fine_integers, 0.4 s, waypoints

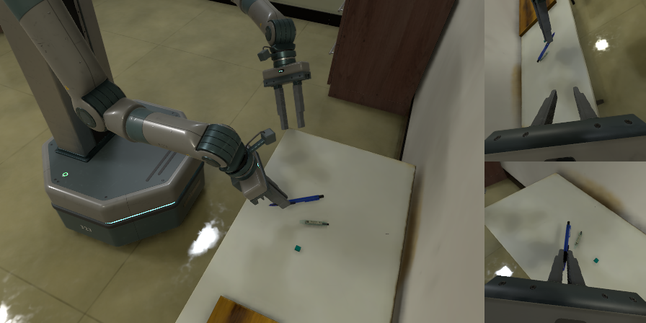R 658 -199 62, 50 32 -81, 54 -84 0, 10. L 611 46 101, 37 -52 -77, -87 9 -48, 42. Camera 748 -750 748, -24 66 -71, 93 36 2
65776,-19937,6212,-27160,-8039,-8879,953,61150,4646,10117,18120,-22942,10610,4206

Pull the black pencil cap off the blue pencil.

64296,-14469,6770,-24692,-12155,-8050,0,66180,2269,8154,18169,-26923,9923,2506
